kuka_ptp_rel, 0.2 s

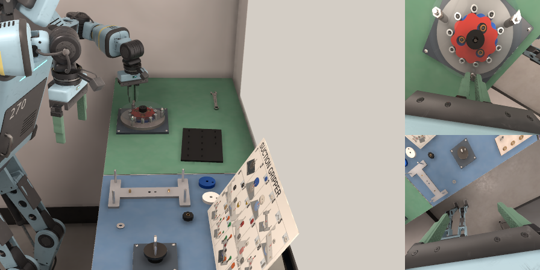R joints -1 136 35 96 132 -91 29, 435 -345 390, 0 0 -100, 0 -100 0, 110. L joints -32 78 42 128 77 -87 -21, 300 457 68, 0 0 -100, -78 -63 0, 12. Torso joints 461. Base. Camera 987 -1413 1047, -18 85 -50, 97 23 4

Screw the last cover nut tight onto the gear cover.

R: PTP_REL {A1 0.15, A2 0.01, A3 0.05, A4 -0.01, A5 0.03, A6 -0.10, A7 0.03}
L: PTP_REL {A1 -2.24, A2 0.37, A3 2.03, A4 0.05, A5 0.33, A6 0.58, A7 -23.59}
L: GRIP(0.3)
